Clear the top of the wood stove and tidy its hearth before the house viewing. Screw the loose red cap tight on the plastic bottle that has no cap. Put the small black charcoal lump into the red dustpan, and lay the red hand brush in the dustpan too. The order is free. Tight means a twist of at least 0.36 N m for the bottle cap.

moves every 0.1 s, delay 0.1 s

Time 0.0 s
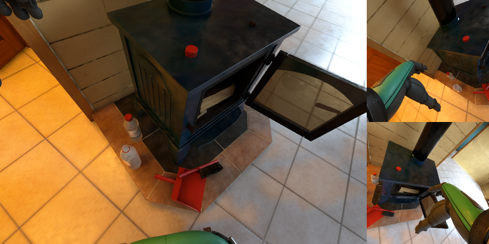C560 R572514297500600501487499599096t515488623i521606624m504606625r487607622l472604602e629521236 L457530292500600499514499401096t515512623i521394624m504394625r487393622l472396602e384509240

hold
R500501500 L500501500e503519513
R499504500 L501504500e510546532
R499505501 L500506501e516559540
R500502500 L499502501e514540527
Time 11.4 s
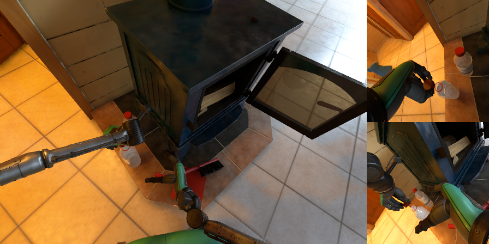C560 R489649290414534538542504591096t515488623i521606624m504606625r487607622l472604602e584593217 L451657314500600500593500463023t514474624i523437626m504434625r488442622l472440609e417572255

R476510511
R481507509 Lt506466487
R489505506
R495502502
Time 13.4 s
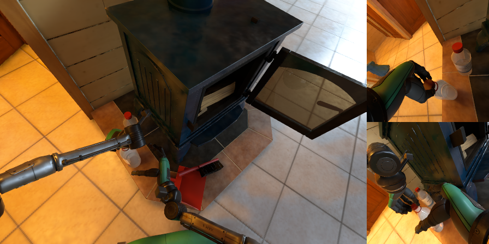C560 R477654297416534541544500590096t515488623i521606624m504606625r487607622l472604602e570598222 L451665315501600500593500463024t516475624i521437626m504435625r488442622l472440609e421575254

L500501499500512500500
L500502499500502500500
L499503500500489500500t500475492e510502504
L500503500500483500500
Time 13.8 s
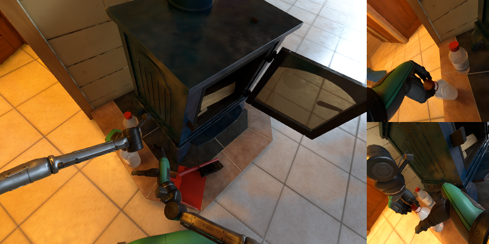C560 R477654297416534541544500590096t515488623i521606624m504606625r487607622l472604602e570598222 L451666315501600500590500457024t516475624i521437626m504435625r488442622l472440609e419574253

L500502501500487500500
L500502500500498500500
L500502499500507500500
L500500500500500500500
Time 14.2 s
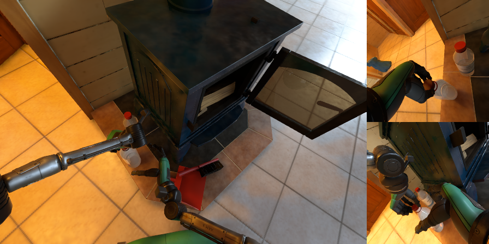C560 R477654297416534541544500590096t515488623i521606624m504606625r487607622l472604602e570598222 L450667315500600500595500467024t515476624i521437625m504435625r488442622l472440609e424575255

Lt503471490i499517494m501511496
hold
hold
hold
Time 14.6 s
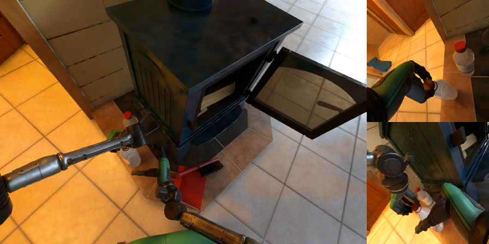C560 R477654297416534541544500590096t515488623i521606624m504606625r487607622l472604602e570598222 L451667315500600500595500469024t514475624i522437625m504435625r488442622l472440609e424576254

hold
Lt504470490i498518494
L500498500t505466487i498520492m500513495
L499497501t505464486i499521492
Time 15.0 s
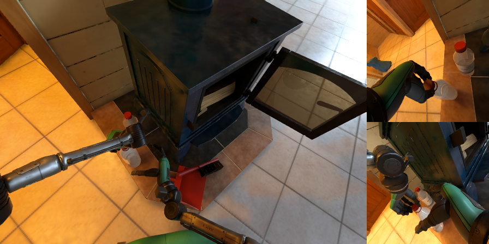C560 R477654297416534541544500590096t515488623i521606624m504606625r487607622l472604602e570598222 L451666315500600500595500469024t515475624i521437626m504435625r488442622l472440609e424576254

L499497501
Lt504465486
hold
hold
